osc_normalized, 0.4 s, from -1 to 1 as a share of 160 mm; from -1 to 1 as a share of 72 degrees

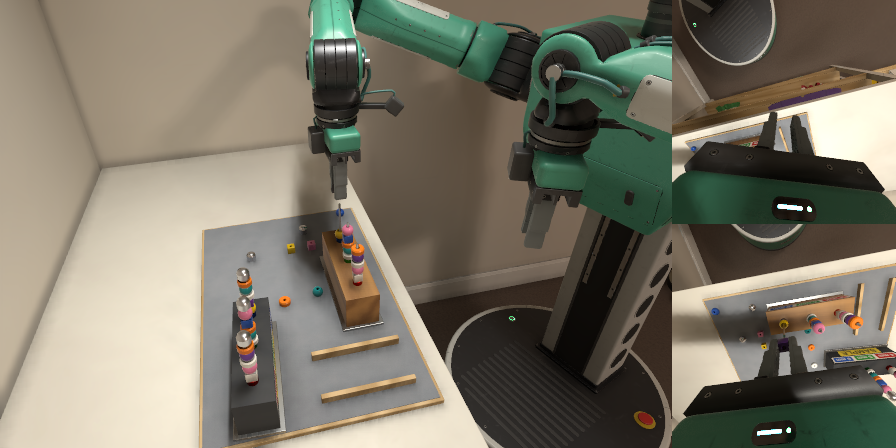R 548 -205 186, 1 1 -100, 32 95 1, 15. L 453 104 241, 1 -1 -100, 71 71 0, 20. Camera 906 373 587, -42 -70 -57, -84 53 -3

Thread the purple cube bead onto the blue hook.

[0.001, 0.003, -0.228, -0.002, 0.002, 0.004, 0.82, 0.000, 0.000, 0.000, 0.000, 0.000, 0.000, 0.63]
